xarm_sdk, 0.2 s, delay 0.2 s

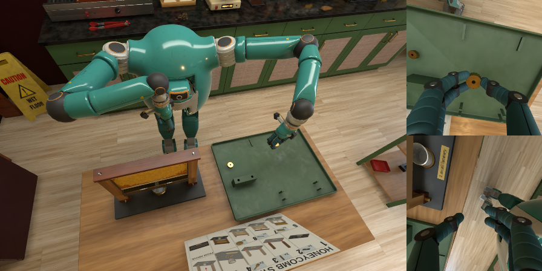R 307 -67 1056, -1 0 -100, -90 -44 1, 37, tips 0 -28 145, 12 27 147, -12 27 147. L 429 407 995, 1 -1 -100, -23 97 -1, 17, tips 0 18 144, 12 -16 146, -12 -15 146. Base. Camera 791 -31 1742, -51 14 -85, 17 98 6
right.set_servo_cartesian([307.1, -67.0, 1055.6, 179.4, 0.5, -64.1])
right.set_gripper_position(250)
right.move_thumb(0.0, -27.6, 145.1)
right.move_index(11.5, 26.7, 146.9)
right.move_middle(-11.5, 26.5, 146.6)
left.set_servo_cartesian([429.4, 407.0, 995.5, -179.5, 0.3, -166.6])
left.set_gripper_position(112)
left.move_thumb(0.0, 18.1, 144.2)
left.move_index(11.5, -16.0, 146.0)
left.move_middle(-11.5, -15.3, 146.3)
base.move(0.0, 0.0, 0.0)

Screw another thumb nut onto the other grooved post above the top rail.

right.set_servo_cartesian([306.8, -67.9, 1055.6, 179.6, 0.6, -64.1])
right.set_gripper_position(253)
right.move_thumb(0.0, -27.9, 145.2)
right.move_index(11.5, 26.5, 146.1)
right.move_middle(-11.5, 26.5, 146.1)
left.set_servo_cartesian([429.2, 406.0, 996.0, -179.6, 0.3, -166.6])
left.set_gripper_position(14)
left.move_thumb(0.0, -11.2, 128.5)
left.move_index(11.5, 8.0, 135.0)
left.move_middle(-11.5, 8.3, 134.8)
base.move(-4.2, 9.8, 4.9)
